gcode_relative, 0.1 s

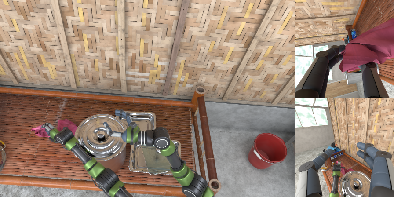R 448 495 774, 59 81 4, 81 -59 0, 60, tips 0 -39 145, 12 38 147, -12 38 146. L 636 955 316, 60 78 -20, -26 -5 -97, 0, tips 0 7 145, 12 -5 147, -12 -4 147. Camera -176 384 1783, 60 -3 -80, 4 -100 7

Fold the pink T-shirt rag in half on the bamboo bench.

T1 G91 G1 X0.0 Y0.0 Z0.0 A0.0 B0.0 C0.0 S60.1
T2 G91 G1 X11.8 Y-8.8 Z12.0 A0.9 B-0.3 C-0.5 S0.0
